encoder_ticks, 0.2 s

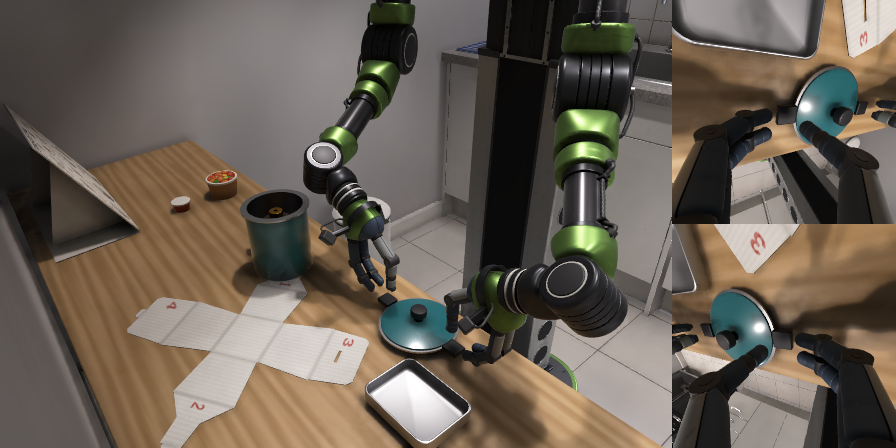R joints -25 5 66 71 -61 82, 430 99 868, 0 42 -91, 1 -91 -42, 30, tips 0 -26 145, 12 21 146, -12 21 146. L joints 34 9 61 53 -108 54, 428 294 868, 4 -41 -91, -1 -91 41, 29, tips 0 26 145, 12 -21 146, -12 -20 146. Torso joints 815. Base. Camera 908 677 1440, -48 -71 -51, -80 59 -7
1766,2107,2802,2856,1356,2976,30,0,-26,145,12,21,146,-12,21,146,2438,2151,2747,2655,818,2662,29,0,26,145,12,-21,146,-12,-20,146,815,0,0,2048

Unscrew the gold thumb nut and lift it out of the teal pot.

1812,2048,2933,2855,1312,3032,34,0,-26,145,12,25,147,-12,25,147,2425,2088,2877,2657,801,2603,33,0,26,145,12,-25,146,-12,-25,147,815,0,0,2048
